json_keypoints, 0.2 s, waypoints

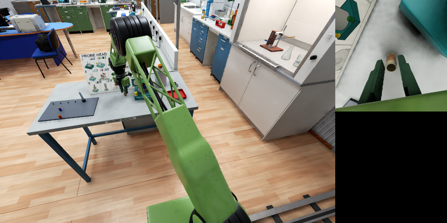R 970 299 26, 0 0 -100, -63 -78 0, 29. Base. Camera 20 176 679, 71 -16 -69, -22 -97 0
{"arm": {"points": [970.3, 298.9, 146.0, 985.6, 317.9, 26.0, 954.6, 279.7, 26.0]}, "base": [0.0, 0.0, 0.000]}

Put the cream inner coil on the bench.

{"arm": {"points": [970.2, 298.9, 146.2, 986.6, 319.2, 26.2, 953.5, 278.5, 26.2]}, "base": [0.0, 0.1, 0.000]}
